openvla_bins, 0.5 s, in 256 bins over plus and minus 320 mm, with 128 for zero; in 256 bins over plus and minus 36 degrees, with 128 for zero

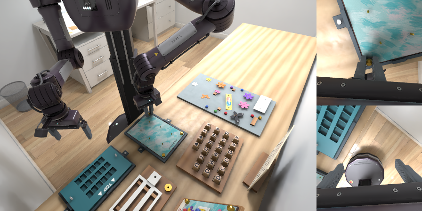R -319 116 658, 5 69 72, -100 4 3, 110. L -44 37 828, 5 69 72, -86 39 -32, 13. Base. Camera 646, -5 -69 -72

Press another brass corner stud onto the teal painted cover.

128 128 128 128 128 128 255 128 127 127 128 128 128 53 128 128 128
